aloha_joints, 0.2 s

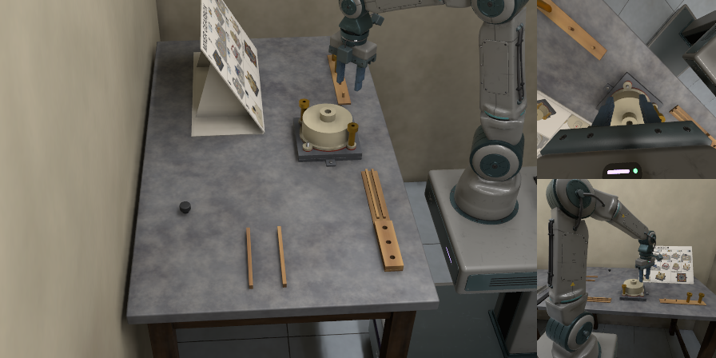R joints 21 5 -20 111 3 63 91, 371 -256 142, 2 0 -100, -72 69 -1, 44. Torso joints 410. Base. Camera 657 1277 1161, -4 -75 -66, -100 5 0
[0.373, 0.087, -0.342, 1.944, 0.046, 1.102, 1.597, 0.40, 0.410, 0.000, 0.000, 0.000]

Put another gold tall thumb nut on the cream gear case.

[0.553, 0.188, -0.282, 1.824, 0.064, 1.125, 1.253, 0.40, 0.410, 0.000, 0.000, 0.000]
